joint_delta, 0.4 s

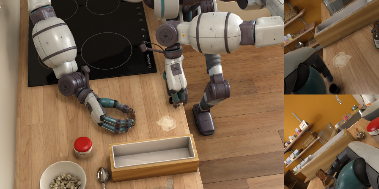R joints 49 110 -46 121 -127 -32 -70, 594 -388 36, 21 95 -25, 98 -21 3, 25, tips 22 36 153, 30 81 154, 6 81 154. L joints 146 2 -97 119 75 -97 126, 524 -214 26, 0 0 -100, -98 -18 0, 23, tips 21 -28 153, 22 -88 155, 9 -54 92. Torso joints 292. Camera 1590 -457 1418, -62 7 -78, 14 99 -2

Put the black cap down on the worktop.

R500500500500500500500485t501522493i500485495m500492498 L496499496502495502504496t500498500i500504500m500500500
